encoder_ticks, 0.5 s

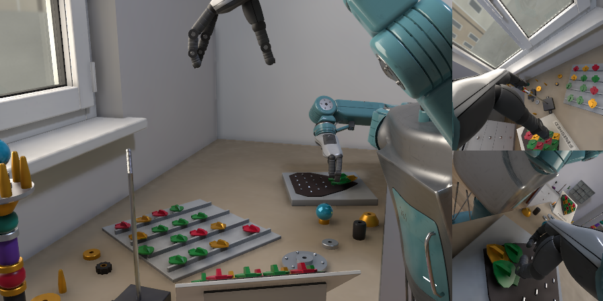R joints 119 131 -92 135 131 -90 -75, 242 -374 38, -6 10 -99, 14 99 9, 12, tips 18 26 107, 18 63 108, 6 43 72. L joints 159 16 -80 66 94 -105 52, 561 87 415, 0 0 -100, -100 0 0, 96, tips 15 12 123, 21 -106 124, 4 -106 125. Torso joints 82. Base. Camera 618 846 464, -5 -96 -26, -100 6 -1
3402,3544,1003,3580,3540,1026,1194,12,18,26,107,18,63,108,6,43,72,3852,2227,1138,2802,3115,849,2638,96,15,12,123,21,-106,124,4,-106,125,82,0,0,2048

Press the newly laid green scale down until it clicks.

3412,3547,943,3583,3508,1062,1166,7,18,31,106,18,63,108,6,43,74,3852,2225,1137,2798,3114,849,2636,96,15,12,123,21,-106,124,4,-106,125,82,0,0,2048
